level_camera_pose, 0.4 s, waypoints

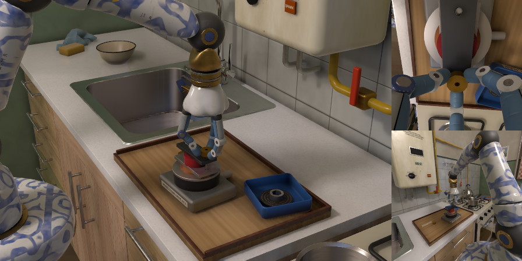R 12 521 971, 0 100 0, 100 0 7, 20, tips 0 -17 146, 16 9 146, -16 9 146. Base. Camera 660, -1 44 90, 100 2 0
R503630493500600500600500507020t500500500i500500500m500500500 B500500500

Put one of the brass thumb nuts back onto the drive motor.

R504631493500600500566500425006t500513494i483493491m516492492
